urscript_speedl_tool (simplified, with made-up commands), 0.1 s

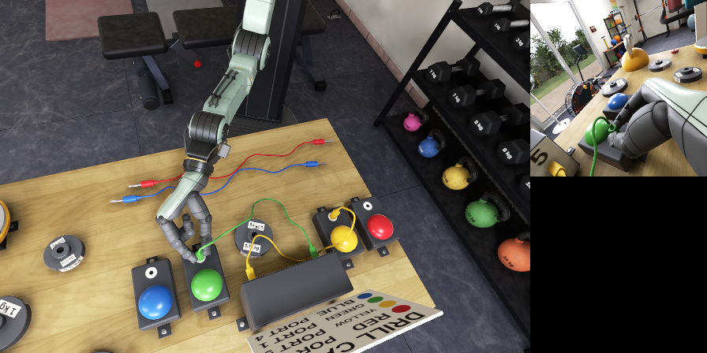R -68 615 179, 42 52 -74, -87 -1 -50, 0, tips 20 42 148, 22 68 150, 8 53 81, -13 49 72. Base. Camera 679, 10 85 51, 99 -12 0

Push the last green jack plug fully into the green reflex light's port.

speedl(in_tool([-0.040, -0.006, 0.033, 0.00, 0.00, 0.00]), a=5)
rq_move(255)
set_thumb([0.000, 0.000, 0.000])
set_index([0.000, 0.000, 0.000])
set_middle([0.000, 0.000, 0.000])
set_ring([0.000, 0.000, 0.000])
set_base([0.000, 0.000, 0.00])
